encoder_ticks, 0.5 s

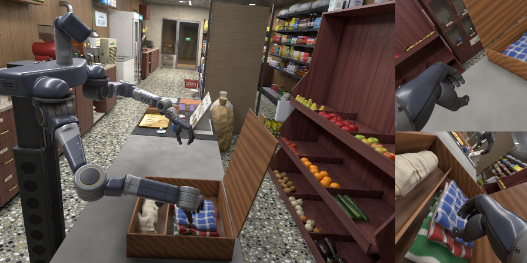R joints 42 61 -72 43 108 -75 -104, 582 -228 74, 17 20 -96, 0 98 20, 28, tips 15 25 124, 21 68 125, 4 69 125, -13 69 122, -28 71 109. L joints 72 81 -100 99 77 -34 19, 536 246 193, 11 -24 -96, -96 24 -17, 30, tips 15 -25 124, 21 -69 125, 4 -69 125, -12 -70 122, -27 -72 109. Torso joints 630. Base. Camera 537 -1126 745, 4 94 -33, 100 -2 8
2523,2737,1227,2538,3277,1190,862,28,15,25,124,21,68,125,4,69,125,-13,69,122,-28,71,109,2865,2973,916,3177,2927,1663,2266,30,15,-25,124,21,-69,125,4,-69,125,-12,-70,122,-27,-72,109,630,0,0,2048

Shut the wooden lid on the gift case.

2524,2738,1229,2532,3277,1185,858,28,15,24,124,21,68,125,4,69,125,-12,68,121,-28,70,109,2865,2973,916,3178,2927,1663,2266,30,15,-24,124,21,-69,125,4,-70,125,-12,-70,122,-27,-72,109,630,0,0,2048
